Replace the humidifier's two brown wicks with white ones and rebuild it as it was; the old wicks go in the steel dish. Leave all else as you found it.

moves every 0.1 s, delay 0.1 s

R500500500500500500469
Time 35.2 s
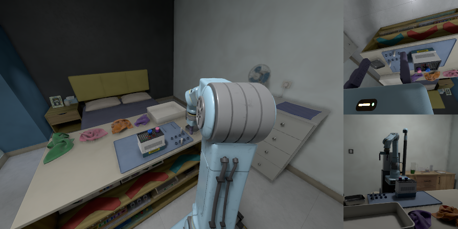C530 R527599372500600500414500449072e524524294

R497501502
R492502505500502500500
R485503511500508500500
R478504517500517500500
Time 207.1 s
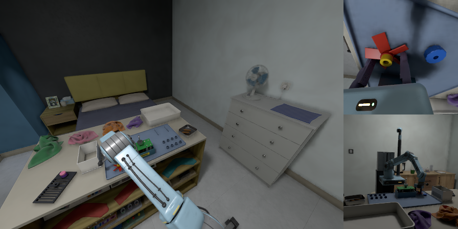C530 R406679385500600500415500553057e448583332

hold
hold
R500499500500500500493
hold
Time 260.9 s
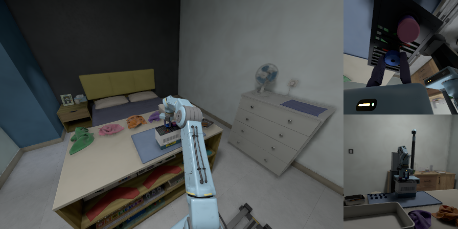C530 R496635438500600499589500454032e519568362

R497500496500538500500
R495500495500547499500
R494500496500551499500
R493500497500552499500
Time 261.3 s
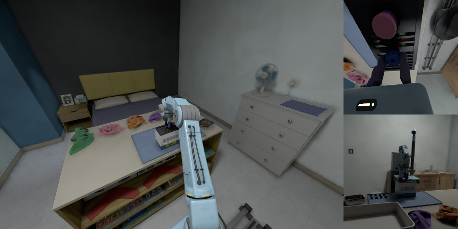C530 R494635436499600500543500410032e515565360

R493500499500553499500
R492499500499554500500
R492499502499555500500
R493499504499555499500
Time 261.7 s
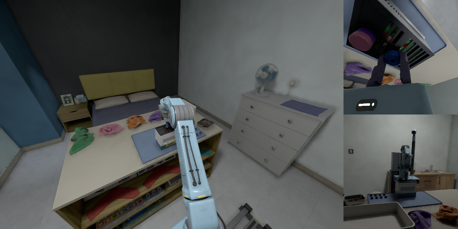C530 R491635436499600500465500406032e508565359

R494500505499555499500
R495500506500554500500
R497499507500554500500
R498499508500554500500
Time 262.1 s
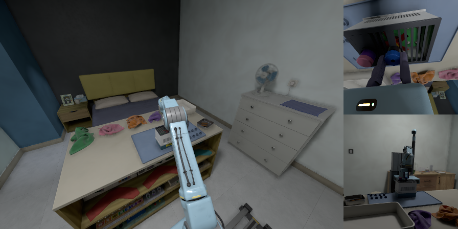C530 R489635438500600500408500461032e502568359

R500499509500555500500
R501499509500554500500
R503499509500555500500
R505499508500554500500
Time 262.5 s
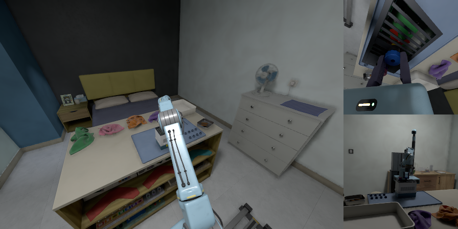C530 R488635441499600500409500541032e497573361

R506499507500554499500
R507499506500554499500
R508499504500554500500
R509499503499554499500e493510502
